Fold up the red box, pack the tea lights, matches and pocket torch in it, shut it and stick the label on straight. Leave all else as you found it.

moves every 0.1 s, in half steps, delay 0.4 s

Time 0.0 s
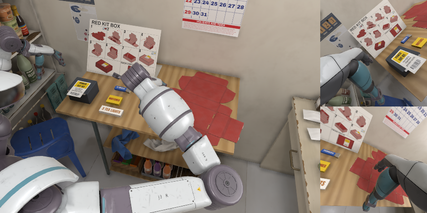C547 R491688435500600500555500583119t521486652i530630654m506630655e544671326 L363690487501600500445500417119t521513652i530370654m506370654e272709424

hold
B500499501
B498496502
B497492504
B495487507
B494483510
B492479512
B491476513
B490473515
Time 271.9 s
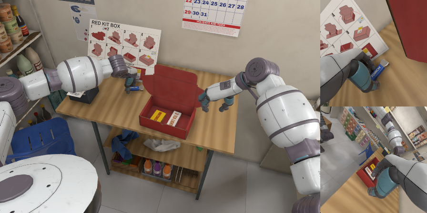C547 R556675414503597524401500511040t521527654i530588655m506588655e602652298 L461721492492600502473500404038t522472653i530412654m506414654e363653400

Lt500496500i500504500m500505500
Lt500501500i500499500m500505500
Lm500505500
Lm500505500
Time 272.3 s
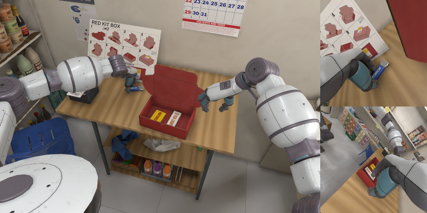C547 R556675414503597524401500511040t521527654i530588655m506588655e602652298 L461721492492600502473500404029t521468653i530417654m506421654e363653400

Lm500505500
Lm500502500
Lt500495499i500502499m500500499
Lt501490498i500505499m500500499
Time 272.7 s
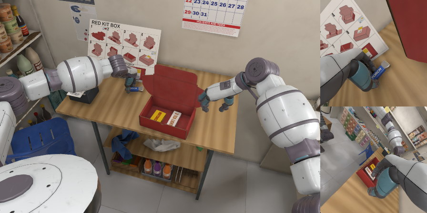C547 R556675414503597524401500511040t521527654i530588655m506588655e602652298 L461721492492600502473500404028t521469653i530416654m506426655e363653400

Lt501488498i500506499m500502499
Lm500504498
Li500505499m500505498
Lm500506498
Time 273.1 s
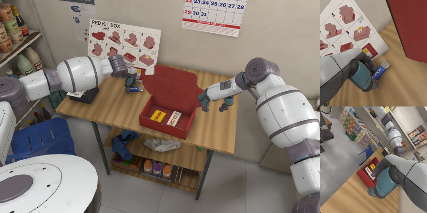C547 R556675414503597524401500511040t521527654i530588655m506588655e602652298 L461721492492600502473500404025t522467653i530418654m506427654e363653400

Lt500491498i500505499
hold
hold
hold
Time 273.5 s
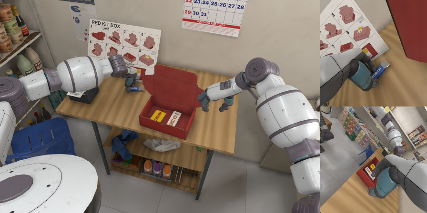C547 R556675414503597524401500511040t521527654i530588655m506588655e602652298 L461721492492600502473500404023t522466653i530419654m505427654e363653400

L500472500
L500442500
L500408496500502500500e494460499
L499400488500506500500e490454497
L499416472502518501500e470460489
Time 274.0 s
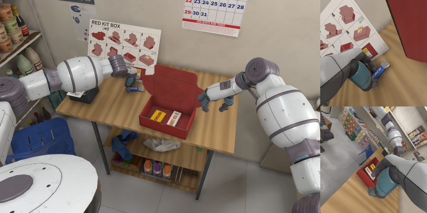C547 R556675414503597524401500511040t521527654i530588655m506588655e602652298 L461721492491600502473499404023t521466653i530419654m505427655e363652400

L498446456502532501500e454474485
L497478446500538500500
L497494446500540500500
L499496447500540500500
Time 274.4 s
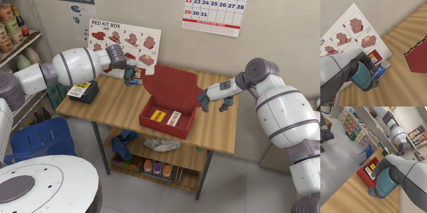C547 R556675414503597524401500511040t521527654i530588655m506588655e602652298 L461701489491600503467500406023t521466653i530419654m505427655e359644399

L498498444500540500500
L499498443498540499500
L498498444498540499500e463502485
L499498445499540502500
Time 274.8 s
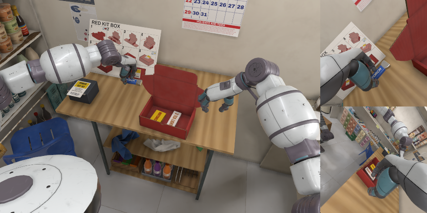C547 R556675414503597524401500511040t521527654i530588655m506588655e602652298 L461698480492599507445501416023t521466653i530419654m505427655e349644396

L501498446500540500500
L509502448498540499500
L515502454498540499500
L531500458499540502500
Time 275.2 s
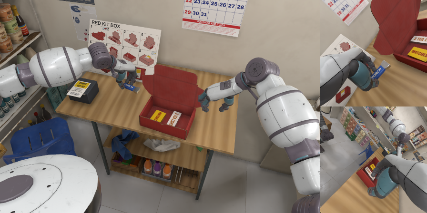C547 R556675414503597524401500511040t521527654i530588655m506588655e602651298 L460696467494599510421501438023t521466653i530419654m505427655e341644393

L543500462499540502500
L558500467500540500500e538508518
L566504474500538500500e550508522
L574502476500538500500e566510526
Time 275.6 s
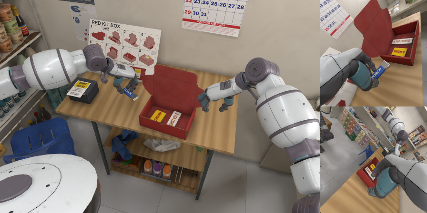C547 R556675414503597524401500511040t521527654i530588655m506588655e602651298 L463696457497599512407501463023t521466653i530419654m505427655e339647392

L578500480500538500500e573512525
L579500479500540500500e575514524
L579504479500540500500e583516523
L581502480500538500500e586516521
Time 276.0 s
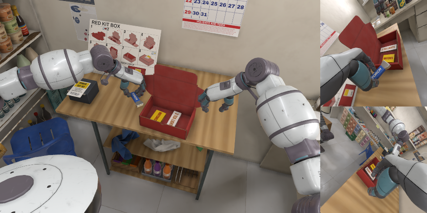C547 R556675414503597524401500511040t521527654i530588655m506588655e602652298 L475696451499599513401501487023t521466653i530419654m505427655e348649396

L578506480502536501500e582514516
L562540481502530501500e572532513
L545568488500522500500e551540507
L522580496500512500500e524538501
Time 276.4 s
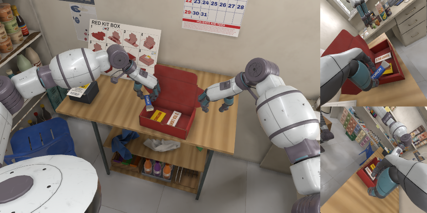C547 R556675414503597524401500511040t521527654i530588655m506588655e602651298 L494696446503599513402501520023t521466653i530419654m505427655e365652401

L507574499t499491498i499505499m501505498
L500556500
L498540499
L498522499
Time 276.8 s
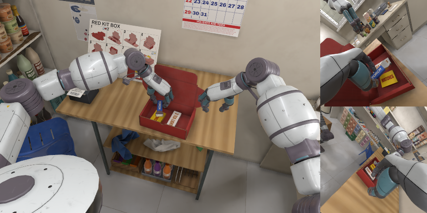C547 R556675414503597524401500511040t521527654i530588655m506588655e602652298 L504708443505599513407500536023t521466653i530419654m505427655e377659402

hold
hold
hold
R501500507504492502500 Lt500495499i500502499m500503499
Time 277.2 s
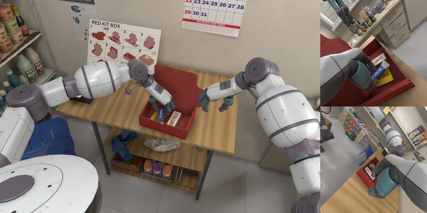C547 R556675414503597524401500511040t521527654i530588655m506588655e602652298 L504717443505599513407500536022t521466653i529420654m506427655e376664402

R501496512508484502500 L500498500t501500500i500500501m500501500
R501496516508482502500 L500484500t500501500i500499500m500499500
R499496515508482502500 L498464499501502498500i500499500
R500496513511482501500 L490434493506506497500t499500500m500499500e482466500
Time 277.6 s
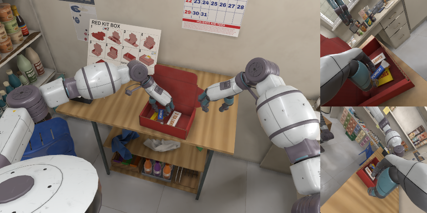C547 R556675414501597526400499507040t521527654i530588655m506588655e602652299 L504717443505599513407500536023t521467653i529420654m506427655e376664402

R500494513511482501500 L479412484511510497500t500501500i500498500m500499500e465452497
R501494512511482501500 L468400483514516494500t500505500i500494500m500493500e455454494
R498496512508480502500 L459406487514522491500t501506500i500492500m500488499
R499496515508482502500 L452420502513528489500t501504500i501495500m500488499
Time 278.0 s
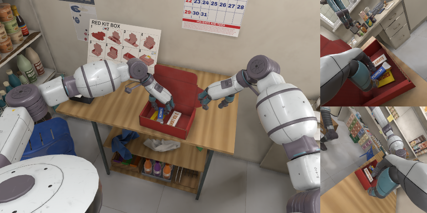C547 R556674418497595531400498495040t521527654i530588655m506588655e600654302 L503710443506599515407500538025t521468653i529419654m506426655e375661402

R501498516508482502500 L445436509512532490500t500501500m500493500
R502496517511482501500 L442446515512534490500t500499500e464496492
R499496515511482501500 L443448517512534490500e468496492
R500496513508482502500 L443450517510534489500e472500492
